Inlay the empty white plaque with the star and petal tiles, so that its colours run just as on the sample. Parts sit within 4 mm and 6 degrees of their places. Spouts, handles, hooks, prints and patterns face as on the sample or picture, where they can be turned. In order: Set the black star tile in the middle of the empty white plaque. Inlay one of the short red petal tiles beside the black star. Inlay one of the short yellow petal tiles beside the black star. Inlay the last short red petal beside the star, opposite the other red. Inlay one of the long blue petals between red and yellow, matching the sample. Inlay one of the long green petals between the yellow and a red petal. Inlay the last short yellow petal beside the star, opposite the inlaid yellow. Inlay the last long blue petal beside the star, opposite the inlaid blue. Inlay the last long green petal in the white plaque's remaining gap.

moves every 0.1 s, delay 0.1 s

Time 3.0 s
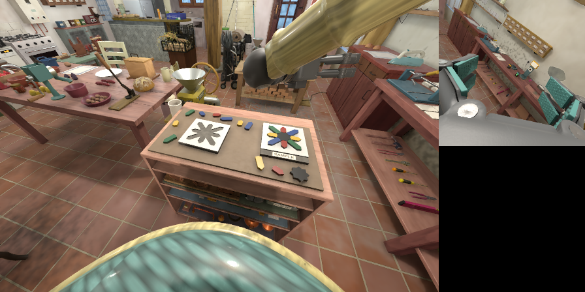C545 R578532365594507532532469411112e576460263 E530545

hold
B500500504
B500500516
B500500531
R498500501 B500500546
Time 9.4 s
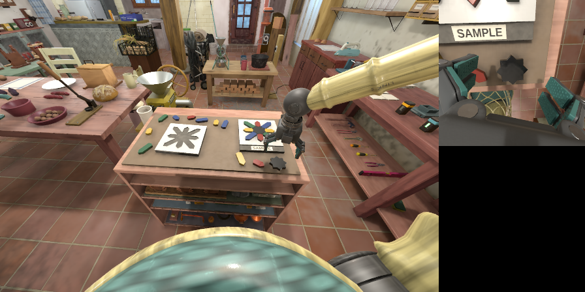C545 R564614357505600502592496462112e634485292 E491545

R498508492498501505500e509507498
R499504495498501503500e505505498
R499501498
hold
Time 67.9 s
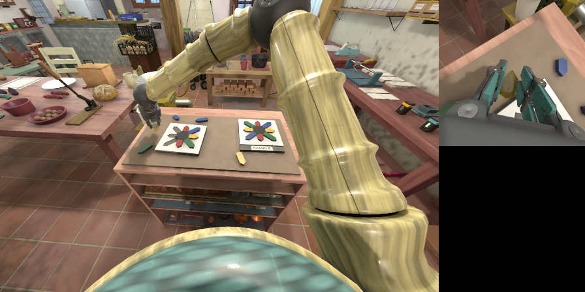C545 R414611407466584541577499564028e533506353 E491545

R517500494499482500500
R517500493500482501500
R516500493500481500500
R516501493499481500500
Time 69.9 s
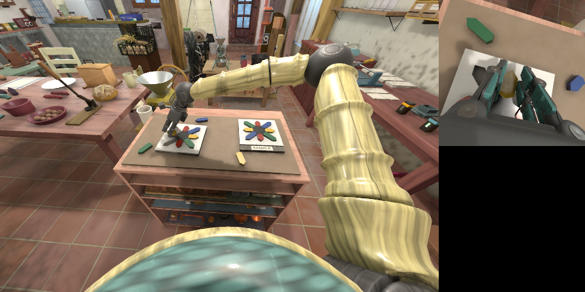C545 R433615399447585507513500599028e576534365 E491545

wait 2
R499501500
R499503500
R499504501
R499505500
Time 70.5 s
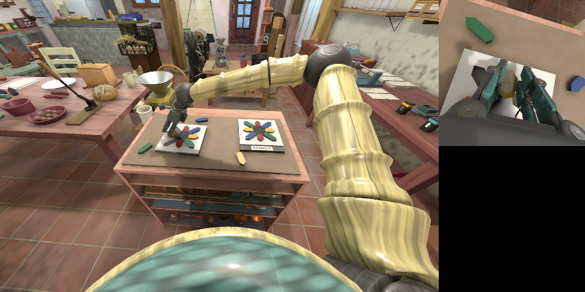C545 R433616399447585507513500599028e575534366 E491545

R500505500
R500505499
R500505500
R500505500
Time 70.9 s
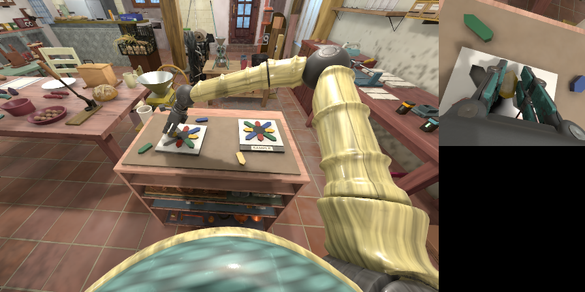C545 R433619400447585507513500599028e575535366 E491545

R500505500
R500506499
R499505500
hold
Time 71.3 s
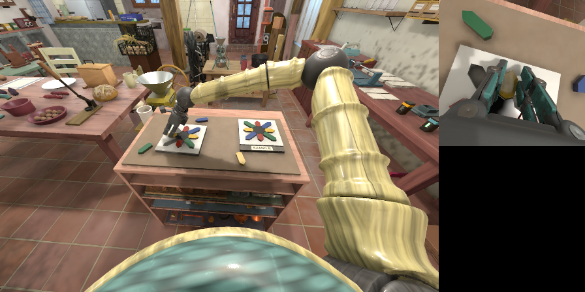C545 R433620399447585507513500599028e575536366 E491545

hold
R500500500
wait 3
R499500500500500500510
R499500500500500500508
hold
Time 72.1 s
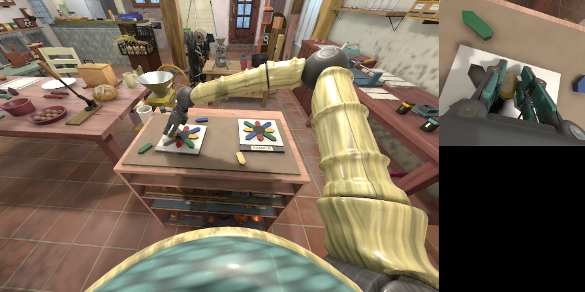C545 R433620400447585507513500599039e575536366 E491545

hold
R500497500
R501490501
R505484505500498500510
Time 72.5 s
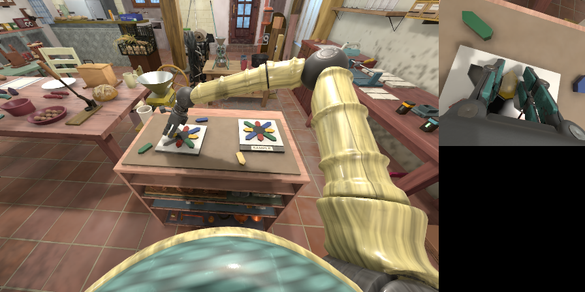C545 R433619400447585507513500599036e575535366 E491545

R514482515500496500500
R523486526500493500500
R530490534500491499500
R533495538500490499500
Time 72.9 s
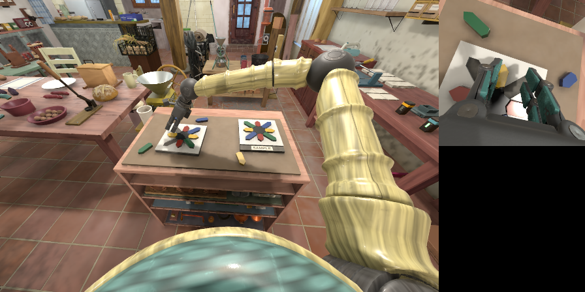C545 R440613407447585503505500600046e583541366 E491545

R533498539500490499500
R534500539500490500500
R534502539500490500500
R533505537500490499500
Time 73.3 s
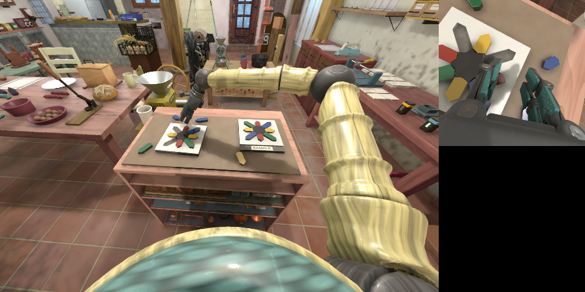C545 R455612424448585495490500599046e589551367 E491545

R527508531500492499500
R521509525501494499500
R515509518501495499500
R509505511
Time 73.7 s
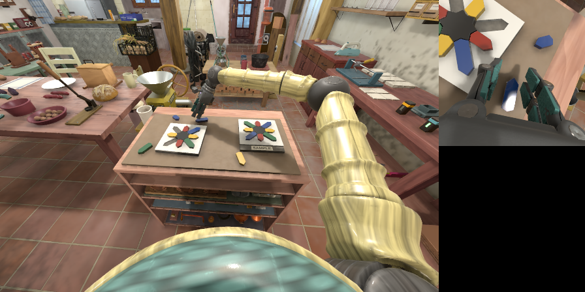C545 R466615437450586489479500598046e588557368 E491545

R504503505500499500500
hold
hold
hold
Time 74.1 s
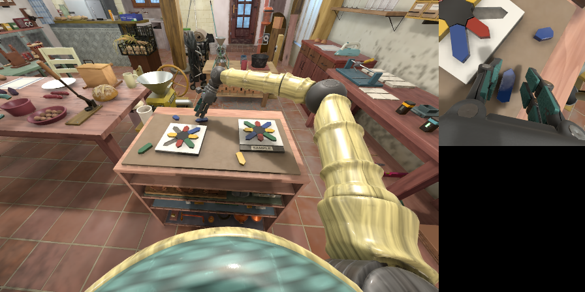C545 R468616439450586488477500597046e588558368 E491545

hold
hold
R499499499
hold
R499499499
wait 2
R501505500
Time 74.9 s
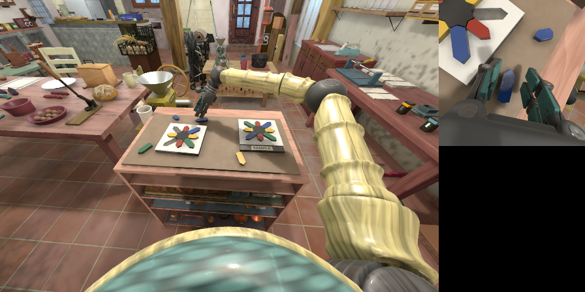C545 R468616439450586488477500597046e588558368 E491545

R502511500500501500500
R501516500
R500515500
R500511500
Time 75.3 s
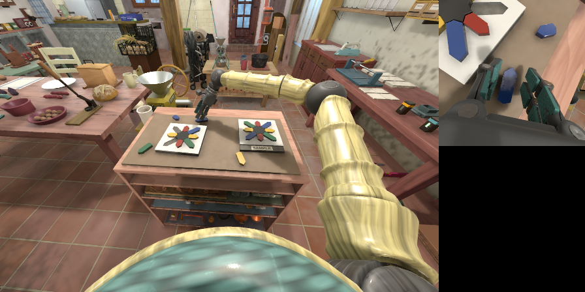C545 R468621439450586488478500597046e589560368 E491545

R500507500
hold
hold
R500500499500500500460
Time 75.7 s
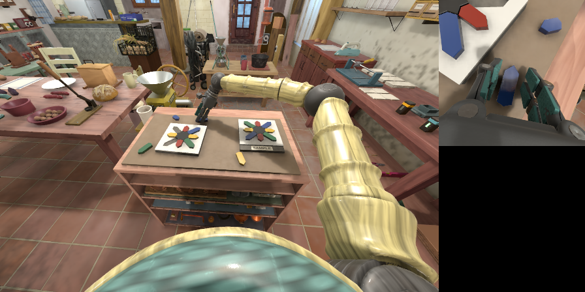C545 R468624439450586488478500597046e589561368 E491545

R500500499500500500460
R500500500500500500460
R499500500500500500471
R499498500
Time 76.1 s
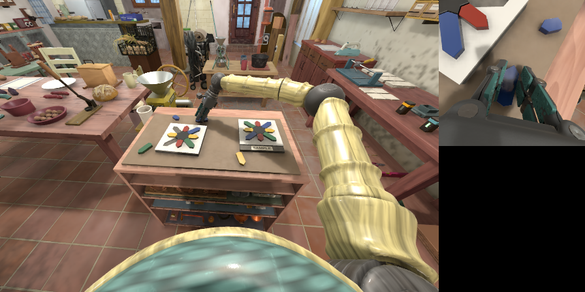C545 R469624439450586488478500597028e589561368 E491545

R499491499
R497483496500499500500
R491476487500497499500
R485474476500495499500
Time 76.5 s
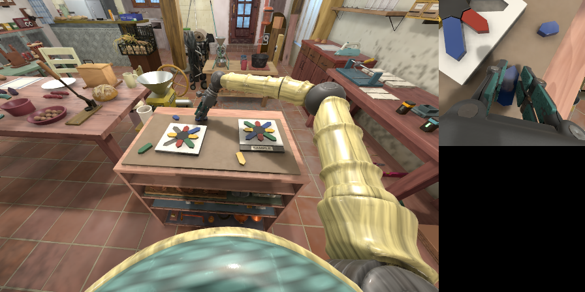C545 R468619438450586488477500597028e588558368 E491545

R478479466500492500500
R473487459500490500500
R471494457500490500500
R471497456500490500500
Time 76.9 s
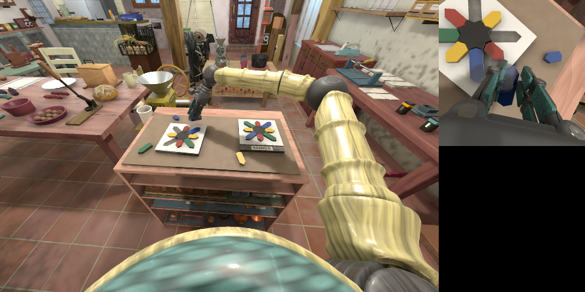C545 R458612423452586483465500594028e586554368 E491545

R471499455499489500500
R471500455499489500500e485496503
R470502456499489500500e483496503
R471502457500490501500
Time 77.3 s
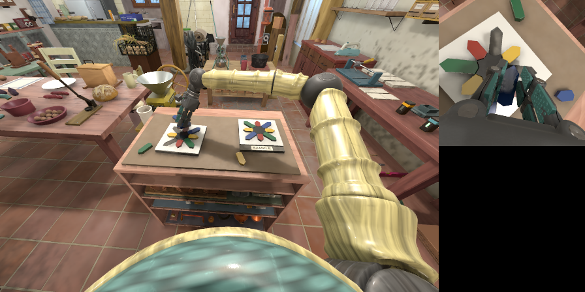C545 R446612404456586475451500587028e580552369 E491545

R475504461500491501500
R480506468500493500500
R485507476499494500500
R489506484499496500500
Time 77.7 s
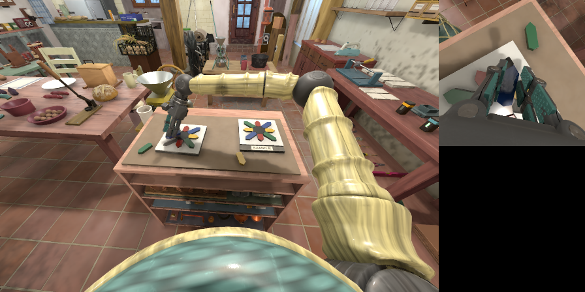C545 R435614388459586470441500581028e573553371 E491545

R495503492
hold
R500499500
hold
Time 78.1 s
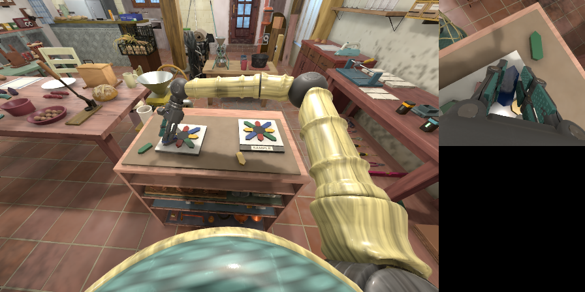C545 R434615385459586468439500579028e572553371 E491545

hold
R500501499
R499503499
R499505500
R500505500
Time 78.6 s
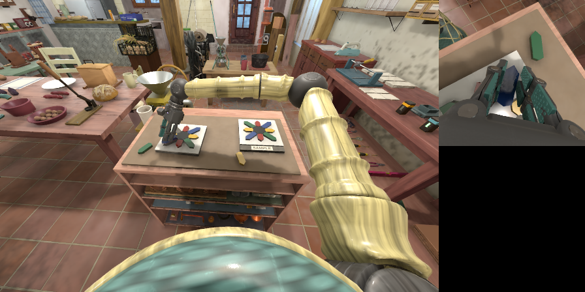C545 R433616385459586468439500579028e572554371 E491545

R500505500
R500505500
R500505500
R500505500
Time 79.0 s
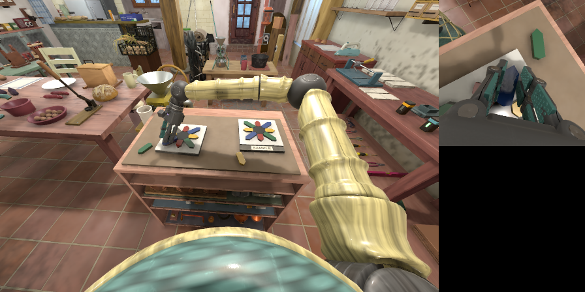C545 R433618385459586468439500579028e572555371 E491545

R500505499
R500505499
hold
R500502500
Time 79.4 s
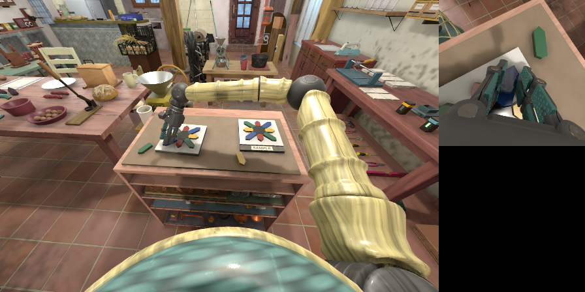C545 R433620385459586468439500579028e572556371 E491545

hold
hold
R500500500
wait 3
R499500500500500500510
R499500500500500500508
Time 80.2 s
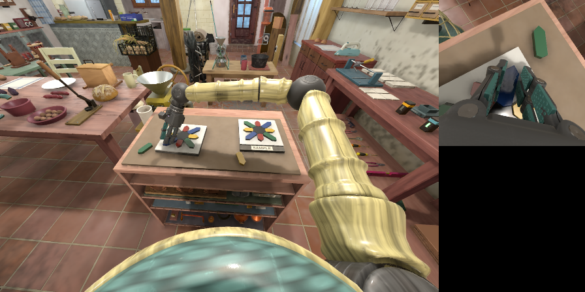C545 R434620385459586468439500579029e572556371 E491545

hold
hold
R500497499
R499489499
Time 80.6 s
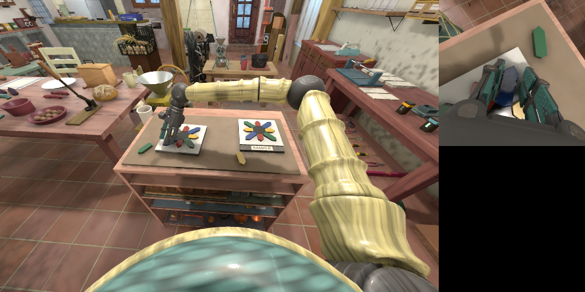C545 R433620385459586468439500579036e572556371 E491545

R492483497500497500510
R478481493500492500500
R465485488500487500500
R455491485500484500500
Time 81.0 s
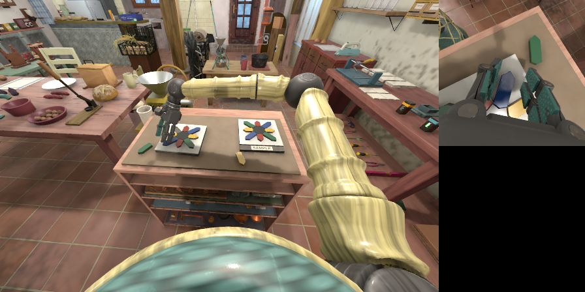C545 R427613383462586465433500574046e562554372 E491545

R453498484501483500500
R457506485501484500500
R466510488500487500500
R476509491500491500500
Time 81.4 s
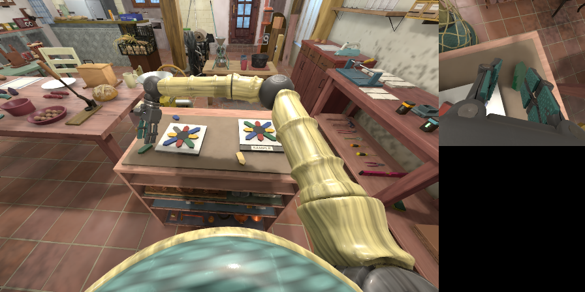C545 R409614377472586457417500556046e540558372 E491545

R485507495500495501500
R493504497500498501500
R499501499
hold
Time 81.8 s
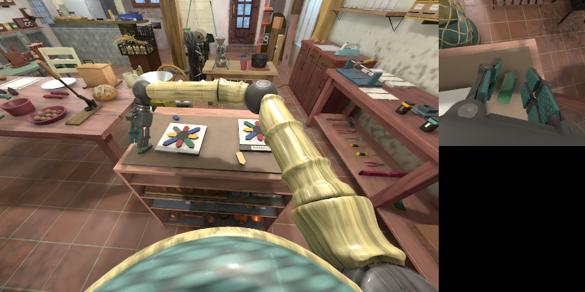C545 R403616374474586455413500550046e535560372 E491545

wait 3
R500500500
hold
R500500500
hold
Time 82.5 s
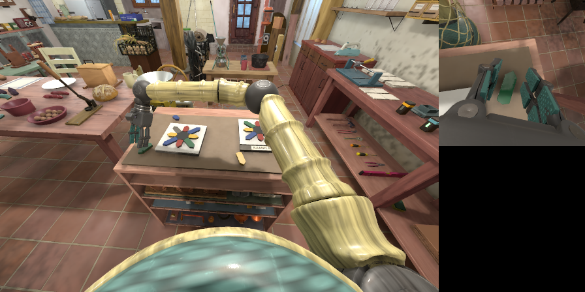C545 R404616375474586455413500550046e535560372 E491545

hold
R500505502500502500500
R500510504500505500500
R500515504
R500515502500502500500
R499513501
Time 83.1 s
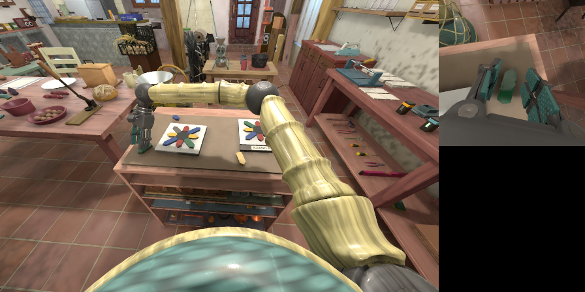C545 R403621376472585456416500554046e536563372 E491545

R500508500
R500504500
hold
R500500500500501500460
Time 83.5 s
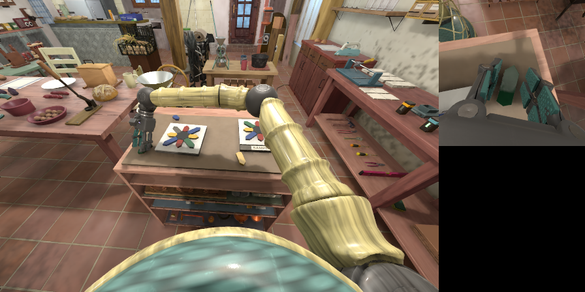C545 R403624376472585457416500554046e536564372 E491545

R500500499500501500460
R500499499500500500460
R500499500500500500471
R500498501
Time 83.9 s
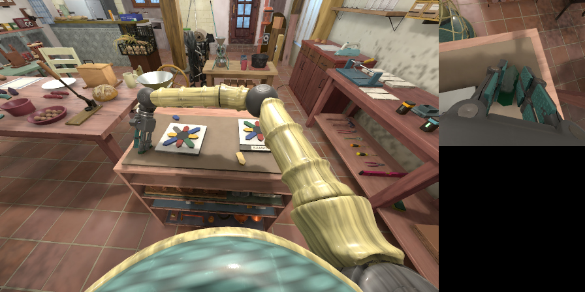C545 R403624376471585457416500555028e536564373 E491545

R501491501500501500500
R502483502500504500500
R505480506500509500500e514482499
R509482509500514500500
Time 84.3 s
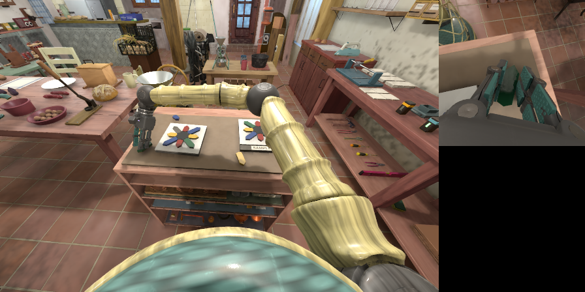C545 R404619377470585458419500559028e539560372 E491545

R511486512500517500500
R511489512500518500500
R511491513500519500500
R512493513500520500500
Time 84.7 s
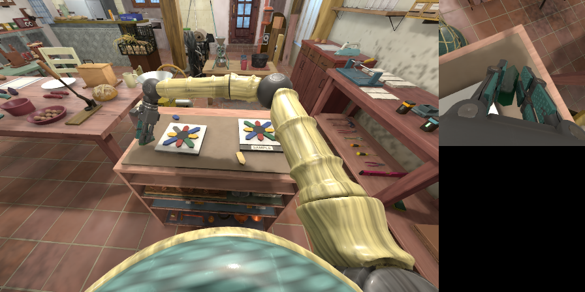C545 R409613383459586469439500579028e549552372 E491545

R512495513500519500500
R512496513500519500500
R512497512500519500500
R512498512500519500500
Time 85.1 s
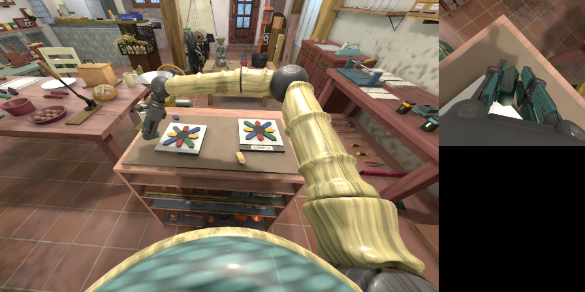C545 R414611388451585481464500593028e558546371 E491545

R512499513500519499500
R512500514500520499500
R511500513501519500500
R512500512501519500500
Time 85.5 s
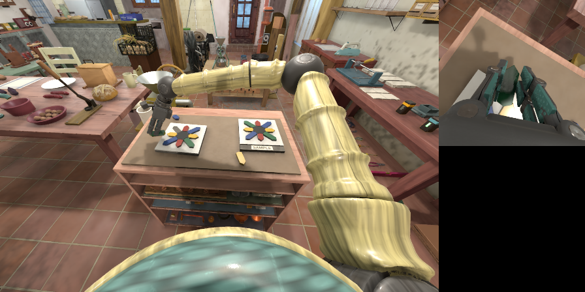C545 R419611393449586494489500599028e563537368 E491545

R513499513500519500500
R512499513500519500500e500468489
R512500513500520499500e496467488
R512500512500520499500e494468488
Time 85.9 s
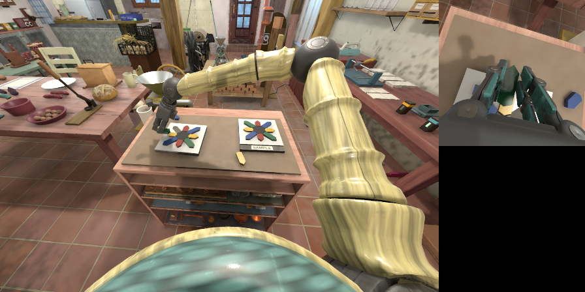C545 R424612399449585509518500598028e564525364 E491545

R512501513500519500500
R513501513500519500500
R512502512500519499500
R512502512501520499500
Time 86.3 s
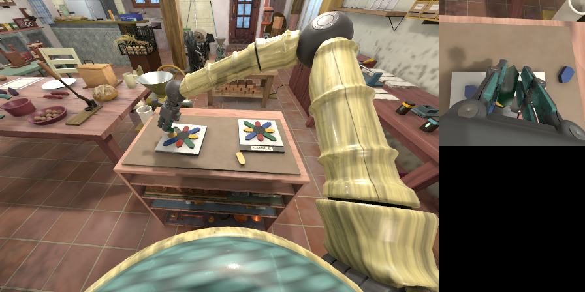C545 R429613405453585523545501589028e560513358 E491545

R512503512500520499500
R512504513500519499500
R511504512500517499500
R510504510500515500500
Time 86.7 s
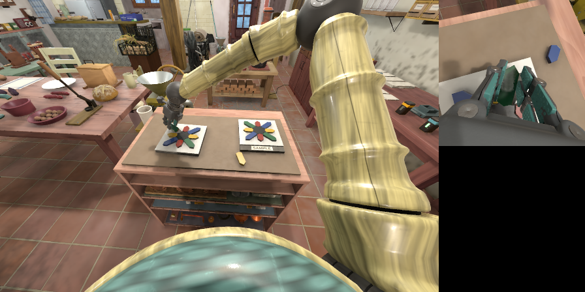C545 R435614411463586536570500571028e553504353 E491545

R507502506501511500500
R505502504501508500500
R502501502
hold
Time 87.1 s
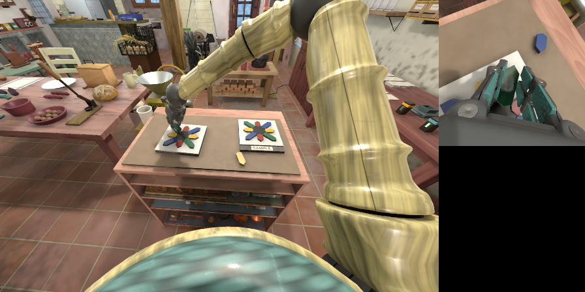C545 R437615413468585541578500562028e549500351 E491545

hold
hold
R500500500500501500500
R500502500
